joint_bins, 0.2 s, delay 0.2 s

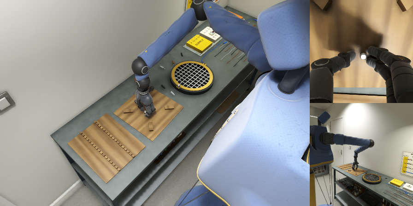R joints 87 27 -115 106 -65 -9 -10, 664 -77 27, 0 0 -100, -100 3 0, 26, tips 0 -25 177, 15 24 178, -15 24 178. Torso joints 802. Camera 45 555 1233, 40 -47 -79, -76 -65 0

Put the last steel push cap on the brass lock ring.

128 128 128 128 128 128 128 27 128 128 128 128 128 128 128 128 128 128
